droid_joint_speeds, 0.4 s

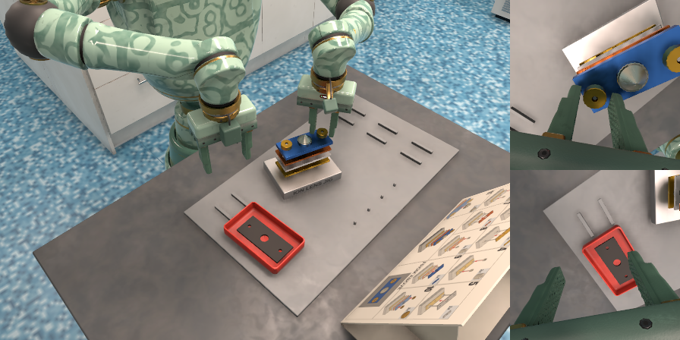R joints 111 33 -108 87 133 -97 88, 526 -182 1070, 0 1 -100, 12 99 1, 70. L joints 73 12 -61 80 115 -138 -119, 518 60 1015, 1 0 -100, -76 -65 -1, 31. Torso joints 371. Base. Camera 1038 -434 1668, -57 35 -74, 54 84 -2

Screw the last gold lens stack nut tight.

[0.00, 0.00, 0.00, 0.00, 0.00, 0.00, 0.00, 0.37, 0.21, 0.16, -0.09, 0.10, 0.29, -0.03, 0.29, 0.72, 0.000, 0.000, 0.000, 0.000]
